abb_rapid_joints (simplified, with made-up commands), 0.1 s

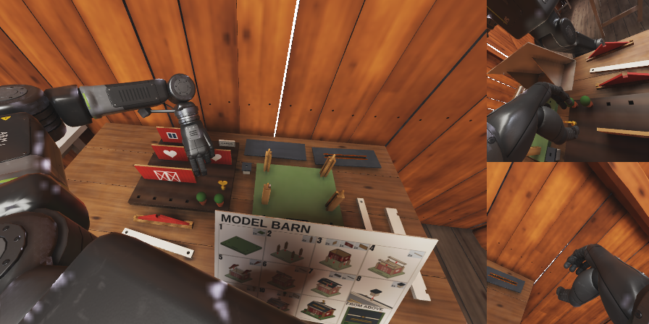R joints 76 93 -35 122 -93 61 -155, 409 -370 1290, 49 9 -86, 85 15 50, 40, tips 15 20 124, 21 74 125, 4 74 125, -12 75 122, -27 77 109. L joints 86 65 -96 99 123 -88 -104, 339 295 960, -1 -1 -100, 71 71 -1, 43, tips 15 -18 124, 24 -76 125, 6 -75 125, -10 -40 66, -21 -39 59. Torso joints 340. Base. Head 22 51. Camera 66 28 1425, 57 24 -79, 38 -93 -1
T_ROB_R: MoveAbsJ [75.8,93.0,-35.5,121.6,-93.4,60.5,-154.8], v10, fine, tool0;
T_ROB_R: g_MoveTo 39.7;
T_ROB_R: Set_thumb [15.2,19.5,124.1];
T_ROB_R: Set_index [21.0,73.9,124.9];
T_ROB_R: Set_middle [4.1,74.5,125.1];
T_ROB_R: Set_ring [-12.4,74.8,121.8];
T_ROB_R: Set_little [-27.3,77.3,109.1];
T_ROB_L: MoveAbsJ [86.5,65.2,-96.5,99.5,123.3,-88.4,-104.3], v10, fine, tool0;
T_ROB_L: g_MoveTo 42.6;
T_ROB_L: Set_thumb [14.7,-17.9,124.4];
T_ROB_L: Set_index [23.6,-75.7,124.9];
T_ROB_L: Set_middle [5.9,-75.4,124.9];
T_ROB_L: Set_ring [-10.1,-40.3,65.7];
T_ROB_L: Set_little [-21.5,-39.3,59.4];
Set_torso [340.0];
Set_base [0.0,0.0,0.0];
Set_head [22.2,51.3];

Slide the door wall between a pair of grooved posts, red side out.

T_ROB_R: MoveAbsJ [75.8,93.0,-35.5,121.6,-93.4,60.6,-154.8], v10, fine, tool0;
T_ROB_R: Set_thumb [15.2,19.6,124.1];
T_ROB_R: Set_index [20.9,73.3,125.1];
T_ROB_R: Set_middle [4.1,74.6,125.2];
T_ROB_R: Set_ring [-12.4,74.5,121.7];
T_ROB_R: Set_little [-27.3,77.2,109.1];
T_ROB_L: MoveAbsJ [85.3,68.2,-96.3,95.9,118.6,-97.8,-119.9], v400, fine, tool0;
T_ROB_L: Set_thumb [14.4,-17.7,124.4];
T_ROB_L: Set_index [23.6,-75.5,124.9];
T_ROB_L: Set_middle [6.0,-75.9,125.0];
T_ROB_L: Set_ring [-10.1,-40.3,65.8];
T_ROB_L: Set_little [-20.9,-39.5,59.2];
Set_head [22.2,51.2];
